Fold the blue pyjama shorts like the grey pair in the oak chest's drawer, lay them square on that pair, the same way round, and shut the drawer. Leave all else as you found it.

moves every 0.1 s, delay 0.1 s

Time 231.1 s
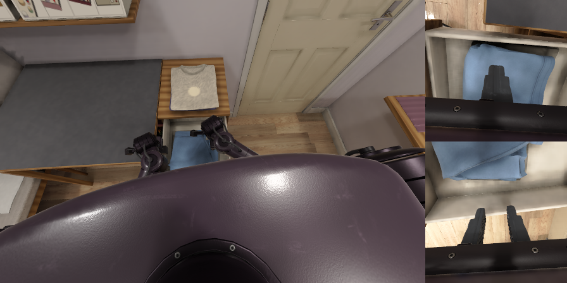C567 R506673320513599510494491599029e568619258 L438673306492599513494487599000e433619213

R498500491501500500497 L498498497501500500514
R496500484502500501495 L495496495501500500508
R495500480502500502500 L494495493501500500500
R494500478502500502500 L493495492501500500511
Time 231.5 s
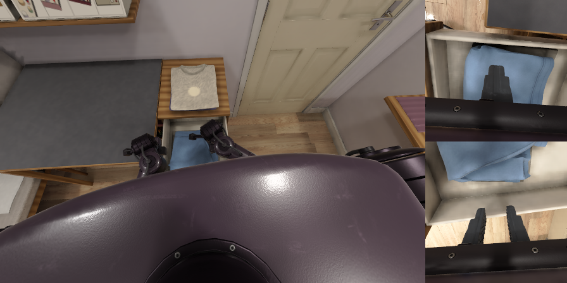C567 R504673315512599512494489599024e571618257 L436671304492599514494486599000e434618210

R493500476502499502497 L492495493501500499500
R493500475502499502493 L492495493502500499503
R492500474502500502500 L492495492
R492501474503500503497 L491494491501500500513
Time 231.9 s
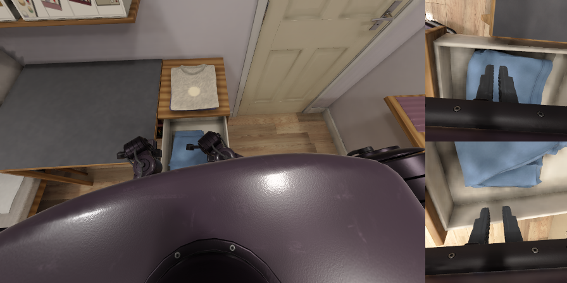C567 R501673304509598515494485599017e576617258 L432669301494598516494484598015e438617206

R491501472503500503500 L490494491501500500500
R490501471503500502496 L490494491502500499505
R489501471503499502500e502496521 L489494490
R489502470503499503500 L490493490502500500505
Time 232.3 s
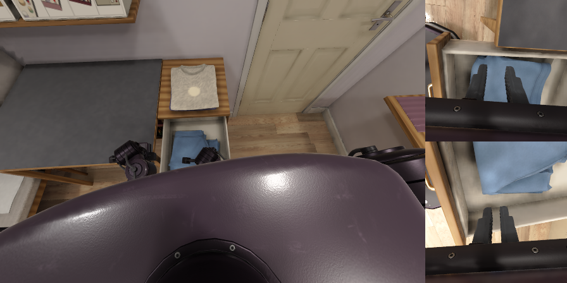C567 R496674292505598521494480598010e579615265 L427667297495598518493482598025e444616202

R487503467504500503500 L489493490
R486504465504500503497 L489494490501500499505
R486506465504499502500 L489494491502501499500
R488507467504499502500 L491494491
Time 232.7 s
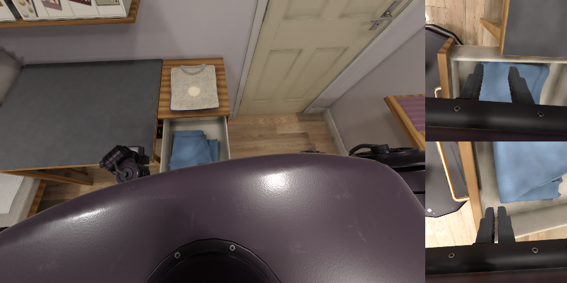C567 R490676278501596527494473596005e575612278 L422664294496598521494479598035e454614200

R493505480 L495496494501500500500
R498501493501500500500 L498498498e500501504
Le493504507
hold
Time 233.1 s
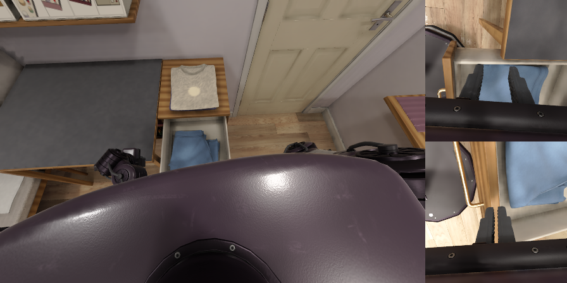C567 R488677273500595530494470595005e570612282 L421663292496598522494478597035e456614201

Le493504507
R499502495500500501495 L499499497500500500505
R494506487502499502500 L495497494
R492507484504499502500 L493496492501500500500e509499504
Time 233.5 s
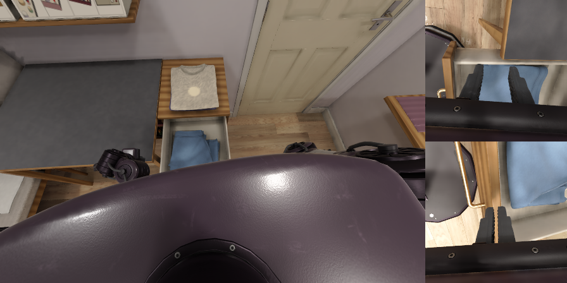C567 R487678270499595531494469595005e568612282 L420662291496598522494478597035e456615202

L495497495e505501507
Le496503507
R501500499
L501499499500500500505e491504506
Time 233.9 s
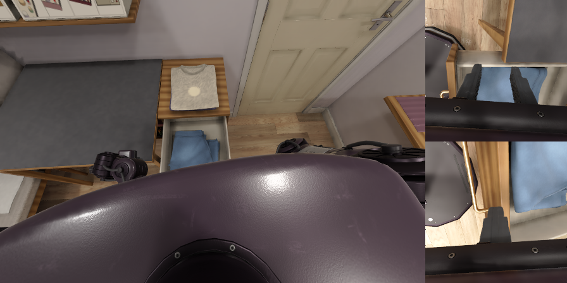C567 R486679268498594533494467594000e565612284 L419662290496597523494477597040e457615205

R498504497501500500500 L498498496e495503506
R496509495503500500500 L493496494501500499500e504500503
R497507496 L494496494e503500502
R499502498 Le496502503
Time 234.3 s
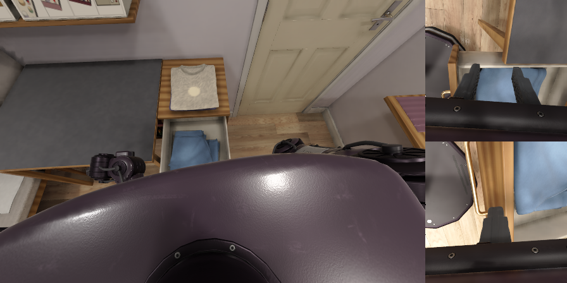C567 R484682267498593536494464593000e562612285 L417661289497597524494476597045e458616207

L500499499500500500504e492502504
R500504498501500501500 L499499497e496502502
R498511497502500501500 L495496494501500500500e503500500
R498511497502500500500 L495496494e503500500
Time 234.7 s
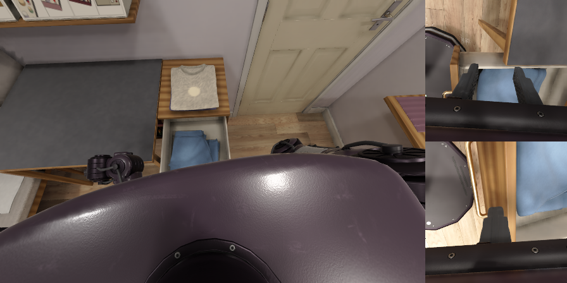C567 R484684267498593537494463593000e560613284 L415660288497597524494476597049e457616208

R499505497 L497498496e496501501
Le490502502
R500502499 L499499499500500500503
R500509499501500500500 L497497497
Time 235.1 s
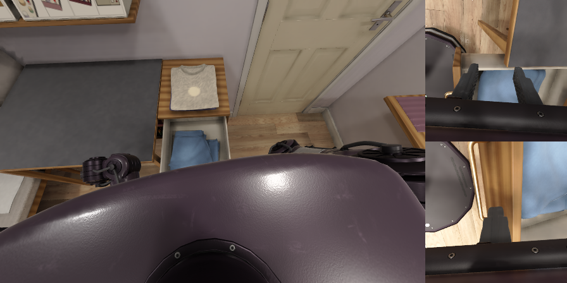C567 R483686266498593538494462592000e559613283 L414659287498597525494475597049e455617208

R499515498502500500500 L495496494501500500506
R499516498502500500500 L494496492e512498501
R500512498502500501500 L495496494501500499500e509498501
R501506500 Le503500500
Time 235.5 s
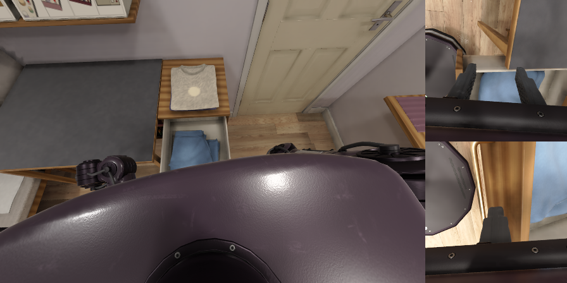C567 R483693266498591540494460591000e557615281 L412658285498597526493474596055e458616208

hold
hold
hold
hold
hold
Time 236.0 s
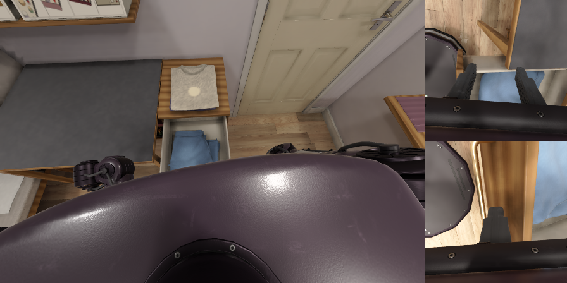C567 R483693266497591541495459591000e557615281 L412658285499597526493474596055e458616208

R500500503
R500500508501500500500
R500500510
R500500511502499500500
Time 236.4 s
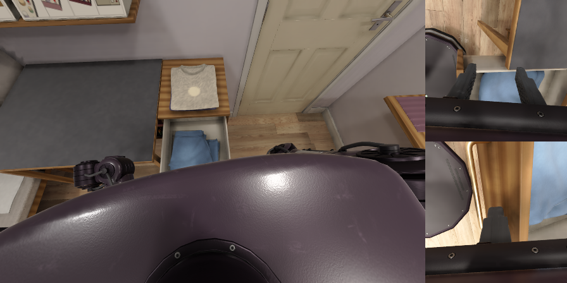C567 R483693269498591541495459591000e558614281 L412658285499597526493474596055e458616208

R500500511
R499499512502500500500
R499499514
R498499515502500500500
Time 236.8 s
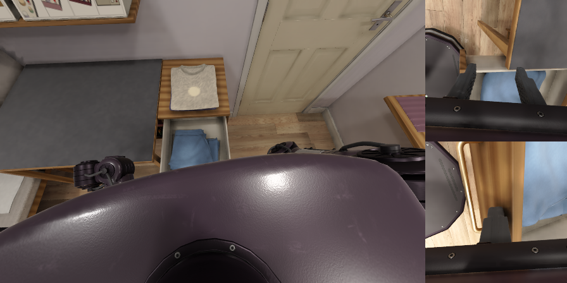C567 R482693274498590543494457590000e559614283 L412658285499597526493474596055e458616208

R498499515
R498499515502500501500
R498499515503500501500
R498499516503500500500
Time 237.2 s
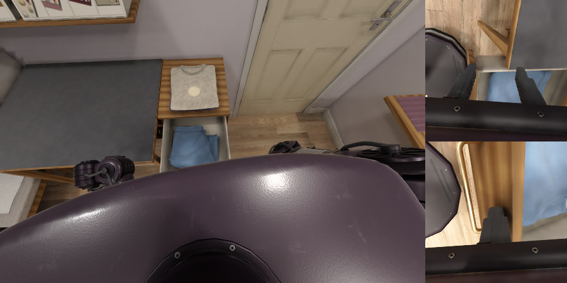C567 R482693281498589546494454589000e560613284 L411658285498597526493474596055e458616208

R497499517503500500500
R497499518503500501500
R497499518503500501500
R498499518503500501500
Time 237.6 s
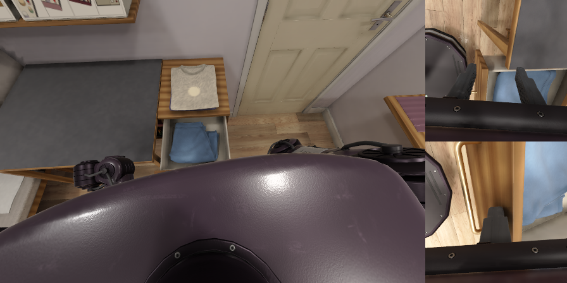C567 R481693288498587549494451587000e560612285 L411658285498597526493474596055e458616208

R498499517503499501500
R497499518503499501500
R497499519504500500500
R497499519504500500500
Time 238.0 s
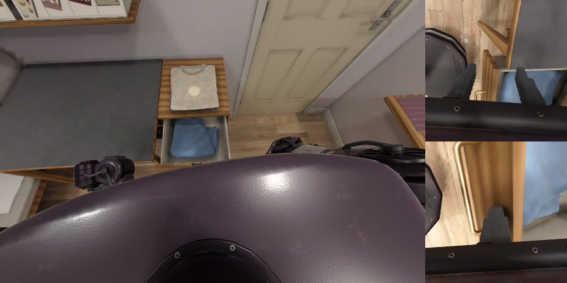C567 R481694296497585553494447585000e560612287 L411658285498597526493474596055e458616208

R497499519503500501500
R497499519503500501500
R498499519503500501500
R498499519503499501500
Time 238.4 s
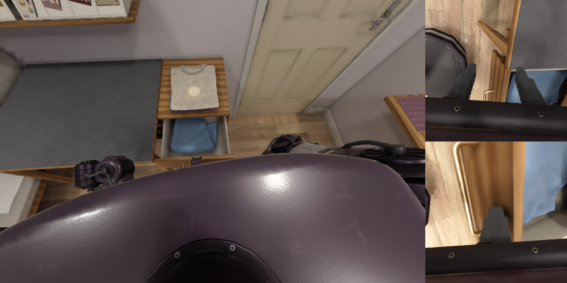C567 R480694304497583556495444583000e560611288 L411658285498597526493474596055e458616208

R497499519504499501500
R497499519504500500500
R497499519503500500500
R497499520503500501500
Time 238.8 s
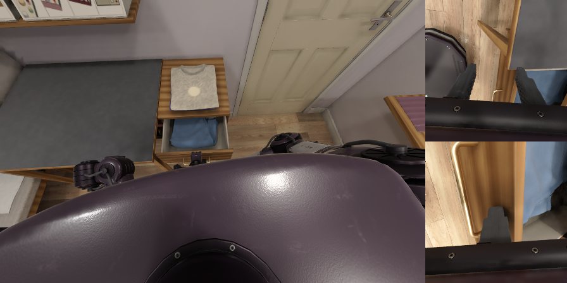C567 R479694312497580560494440580000e559610289 L411658285498597526493474596055e458616208

R498499519503500501500
R498499519503499501500
R498499518503499500500
R498499519503500500500
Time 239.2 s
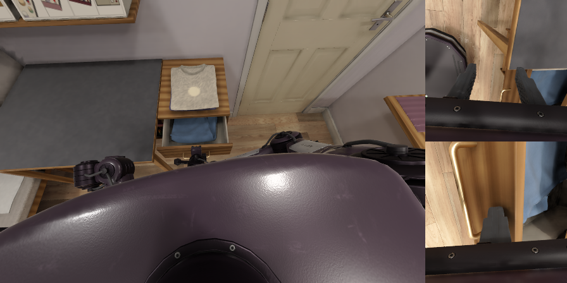C567 R479694320496578563494437577000e559610290 L411658284498597526493474596055e458616208

R497499518503500501500
R497499518503500501500
R498499518
R498499518502500500500
